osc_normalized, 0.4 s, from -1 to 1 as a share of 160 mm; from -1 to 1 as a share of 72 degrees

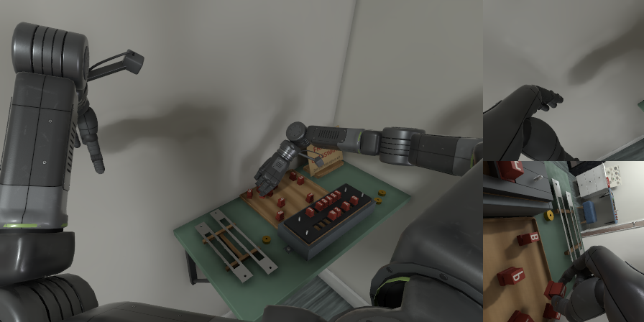R 590 -183 61, 41 21 -88, -47 89 0, 6, tips 15 31 124, 16 60 125, 6 44 70, -10 40 62, -21 40 56. L 556 288 413, 0 0 -100, -100 0 0, 96, tips 15 12 123, 21 -106 124, 4 -106 125, -13 -107 122, -28 -104 102. Base. Camera 18 349 704, 66 -51 -56, -61 -79 0

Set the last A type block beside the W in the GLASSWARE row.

[-0.196, -0.061, 0.316, -0.024, 0.017, -0.237, 1.00, 0.000, 0.000, 0.000, 0.000, 0.000, 0.000, 0.000, 0.001, -0.018, 0.001, 0.003, -0.023, -0.004, -0.001, -0.013, -0.003, -0.004, 0.002, 0.000, 0.000, 0.000, -1.00, 0.000, 0.000, 0.000, 0.000, 0.000, 0.000, 0.000, 0.000, 0.000, 0.000, 0.000, 0.000, 0.000, 0.000, 0.000, 0.000, 0.000, 0.000]
